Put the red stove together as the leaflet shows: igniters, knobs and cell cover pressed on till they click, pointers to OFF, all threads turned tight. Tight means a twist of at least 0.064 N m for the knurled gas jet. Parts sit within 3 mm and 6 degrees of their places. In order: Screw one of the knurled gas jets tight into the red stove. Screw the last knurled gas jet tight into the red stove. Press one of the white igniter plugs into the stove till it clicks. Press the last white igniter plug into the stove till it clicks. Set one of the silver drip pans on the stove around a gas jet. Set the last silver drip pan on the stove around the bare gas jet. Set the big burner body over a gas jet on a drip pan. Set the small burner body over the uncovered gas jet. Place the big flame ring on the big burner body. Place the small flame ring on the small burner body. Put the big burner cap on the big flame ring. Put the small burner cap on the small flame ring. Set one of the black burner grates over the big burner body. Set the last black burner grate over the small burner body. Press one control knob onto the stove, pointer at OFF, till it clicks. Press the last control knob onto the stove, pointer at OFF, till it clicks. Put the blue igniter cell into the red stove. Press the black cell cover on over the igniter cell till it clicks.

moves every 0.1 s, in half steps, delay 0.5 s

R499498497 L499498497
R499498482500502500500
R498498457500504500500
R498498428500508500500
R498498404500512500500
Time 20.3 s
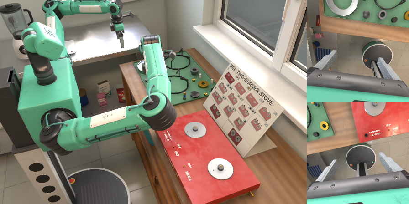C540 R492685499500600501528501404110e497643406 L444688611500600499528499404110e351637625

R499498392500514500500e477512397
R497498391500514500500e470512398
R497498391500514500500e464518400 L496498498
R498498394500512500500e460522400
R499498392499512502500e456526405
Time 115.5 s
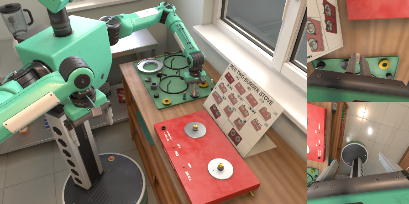C540 R449645388501600501427501432110e371617345 L546733537500600501401500490012e512649619

L472488402
L474488402e536510411
L473490404e532508407
L476504414498500499500e523514411
L479522431
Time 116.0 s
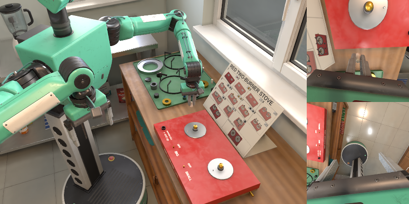C540 R449645388501600501427501432110e371618345 L539731509500600500401500490012e526654599

L489532462
L496534489
L499522502
hold
hold
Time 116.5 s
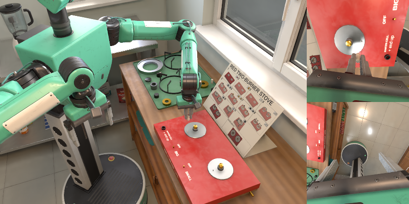C540 R449645388501600501427501432110e371617345 L532729483500600500401500490012e535658575

hold
hold
hold
L498498504
L498500505
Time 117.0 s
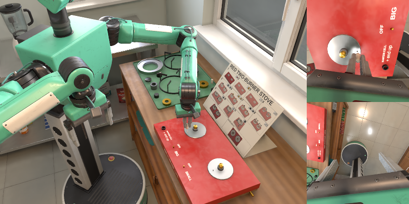C540 R449645388501600501427501432110e371618345 L530736477500600500401500490012e535662569

hold
hold
hold
L502510501
L504522500
L502524501
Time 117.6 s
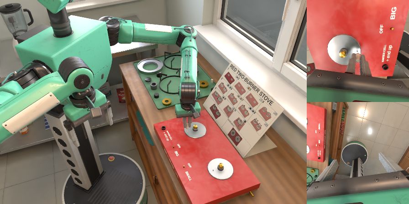C540 R449645388501600501427501432110e371618345 L530736478500600500401500490012e535662569

L499520502
L498518504
L498516504
L498514504
L498512504
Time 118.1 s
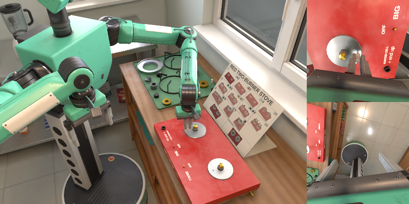C540 R449645388501600501427501432110e371618345 L531739478500600500401500490012e535663569

hold
hold
L499500502
L499494502
L499492502
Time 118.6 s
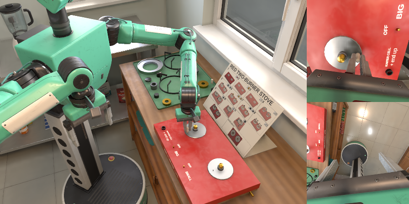C540 R449645388501600501427501432110e371618345 L531742478500600499401500490012e535665569

hold
hold
L497498503
hold
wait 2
L499498502500500500500
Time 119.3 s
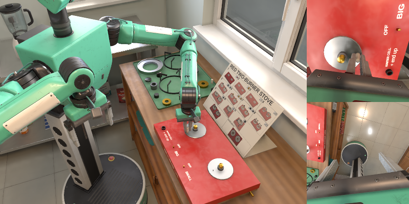C540 R449645388501600501427501432110e371618345 L531742478500600500401500490012e535665569

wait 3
L499498502500500500510
hold
hold
L499482502
L499456502500500500506
L505436518500494500500
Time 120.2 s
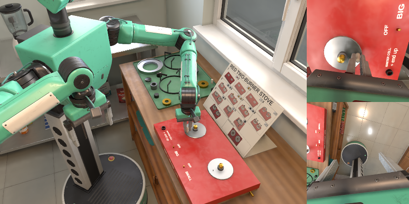C540 R449645388501600501427501432110e371618345 L531742478500600500401500490012e535665569

L513430543502484501500
L521446569500474500500
L527480585500468500500
L532500594500464500500e474486581
L532506594500462500500e471484577
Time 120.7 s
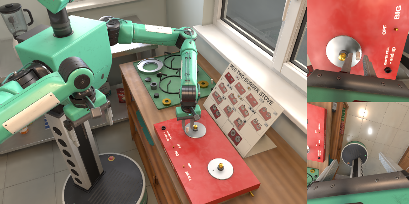C540 R449645388501600501427501432110e371618345 L531738478500600500401500490028e535663569

L531506591500464500500
L531506591500464500500
L534506590500462500500
L535506591500462500500
L535506591500464500500
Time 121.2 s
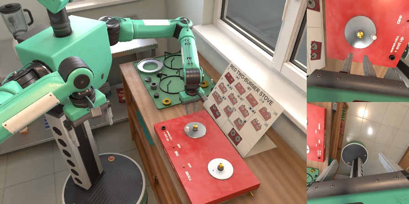C540 R449645388501600501427501432110e371618345 L538728496500600500406500465028e531657588

L535504591500464500500
L535504591500464500500
L536506589500464500500
L537506587500464500500e472482531
L538506590500462500500
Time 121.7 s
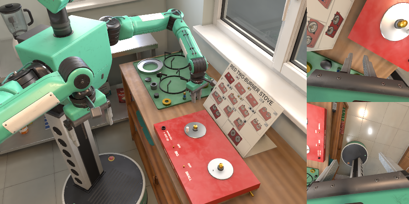C540 R449645388501600501427501432110e371618345 L547730521500600500424500435028e520653608

L539504588500462500500
L537504587502464501500
L539504588501464498500
L539506588501464498500
L538504585500464500500
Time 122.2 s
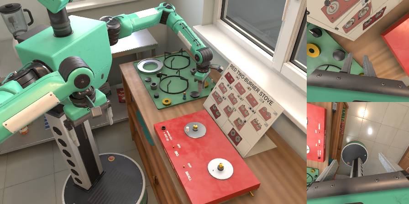C540 R449645389501600501427501432110e371618345 L558732546500600500451500413028e510649622

L542504587500464500500
L542504587501464498500
L542506587501464498500
L538520577500466500500
L530542564500472500500
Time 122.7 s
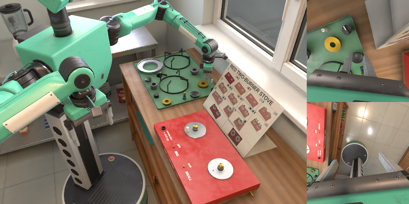C540 R449645389501600501427501432110e371618345 L569734571500600500485500401028e503646628

L520552542501482498500
L509546519501492498500e518512484
L501528503
L498508499
hold
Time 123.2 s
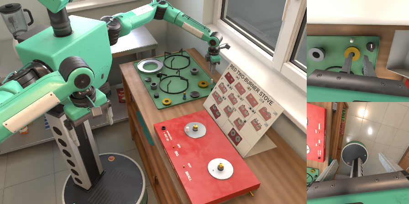C540 R449645389501600501427501432110e371618345 L581737594500600500519500402028e502646629

hold
hold
hold
L497498497
L495496496
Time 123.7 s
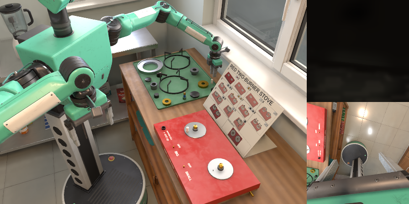C540 R449645389501600501427501432110e371618345 L584747600500600500527500404028e505649627

hold
hold
L498498499
hold
L498502499
L496516498502500501500
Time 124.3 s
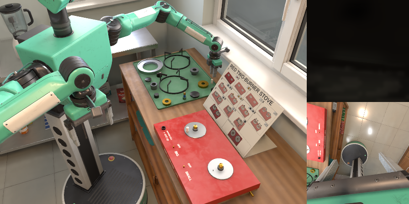C540 R449645389501600501427501432110e371618345 L584747600500600500527500404028e505649627

L496530498
L498538499
L498538499
L497534501
L498528499
L497514501
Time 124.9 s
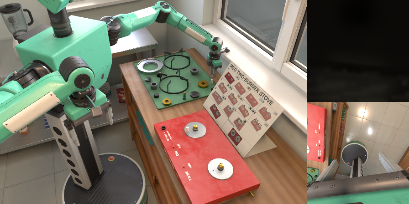C540 R449645389501600501427501432110e371618345 L584749600500600500527500404028e505650626

hold
hold
L496496498500500500472
hold
hold
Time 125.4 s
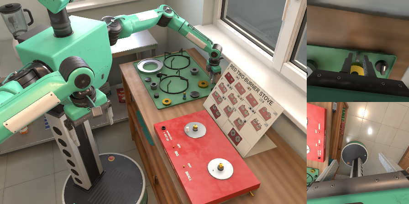C540 R449645389501600501427501432110e371618345 L584759600499600501527501404028e508654623

hold
L498494499
L498480499
L498466499
L497462501
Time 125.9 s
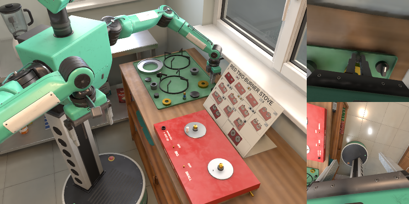C540 R449645389501600501427501432110e371618345 L584760599499600501527501404012e508654623

L497468501
L498482499
hold
hold
hold
L496474498
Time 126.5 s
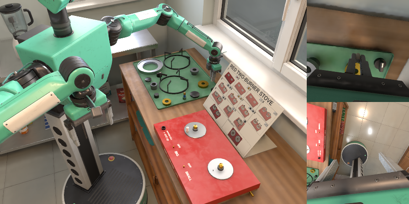C540 R449645389501600501427501432110e371618345 L584754600500600501527501404012e507652624

L492448494
L486426478
L476416461
L467428439
L460450420
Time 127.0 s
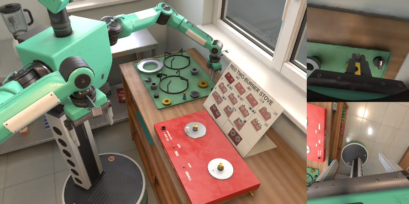C540 R449645389501600501427501432110e371618345 L584753599499600501527501404012e506651625

L458472408
L456488405e517498488
L456494405
L459492402
L461494403
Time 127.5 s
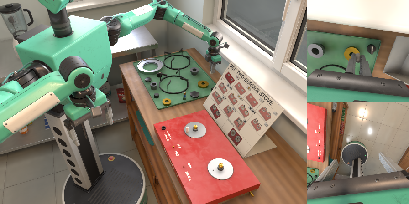C540 R449645389501600501427501432110e371618345 L579735591500600501528501404012e501646630

L462494401
L465494403
L468494402
L469494400e545512450
L471494399498500499500
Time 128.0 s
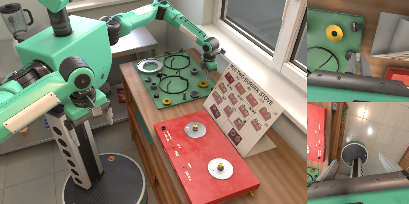C540 R449645389501600501427501432110e371617345 L568731565500600501528501404012e504646627

L474492398
L474494398
L477494397
L480494400
L482492399e542512414
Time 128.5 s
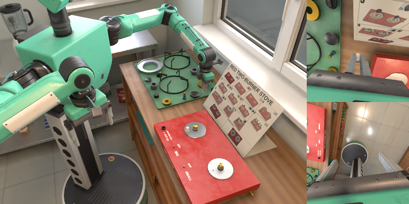C540 R449645389501600501427501432110e371618345 L559730538499600500528501404012e515650616

L485492399
L487494398
L489494398
L490494397
L492494397e520506399
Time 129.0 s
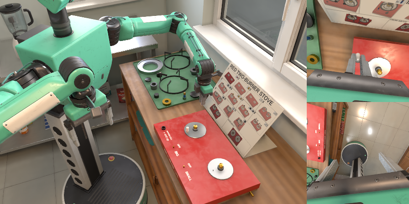C540 R449645388501600501427501432110e371618345 L553728509500600500528500404012e527656597

L496492399e514502397
L498492398e509504394
L499494396e503504393
L501494397
L505492397499500497500
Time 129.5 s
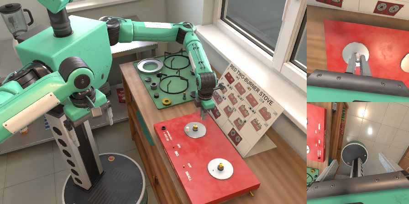C540 R449645388501600501427501432110e371618345 L550727480499600500528500404012e535659572

L506494400
L507492398
L510496401
L511518417
L509542436e461512416
